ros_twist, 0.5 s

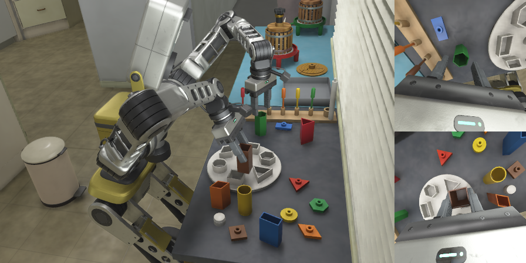R 354 -55 119, 44 -3 -90, -7 -100 0, 34. L 338 226 104, 0 0 -100, -43 -90 0, 55. Base. Camera 586 -871 765, -34 76 -55, 93 35 -10

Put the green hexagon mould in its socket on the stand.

right_twist: {linear: {x: -0.042, y: -0.004, z: -0.027}, angular: {x: 0.00, y: -0.02, z: 0.05}}
right_gripper: {position: 0.030}
left_twist: {linear: {x: 0.000, y: 0.000, z: 0.000}, angular: {x: 0.00, y: 0.00, z: 0.00}}
left_gripper: {position: 0.055}
cmd_vel: {linear: {x: 0.000, y: 0.000}, angular: {z: 0.000}}
